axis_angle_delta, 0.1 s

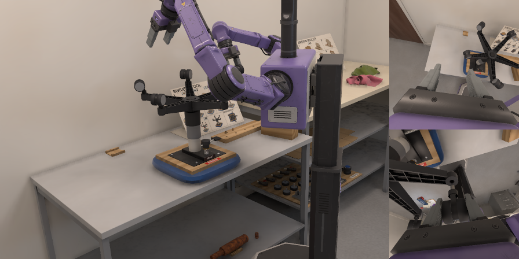R 325 -218 1129, -39 24 -89, -56 -83 2, 51. L 449 333 1368, 54 -31 -79, -50 -87 0, 62. Base. Camera -206 1754 1600, 33 -88 -34, -94 -34 -6

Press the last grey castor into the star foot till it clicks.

right position: 0.3 -0.3 -0.1; rotation: 0.78 0.62 0.00 1.8; gripper: 4.1
left position: 0.0 0.0 0.0
base: 0.0 0.0 0.0
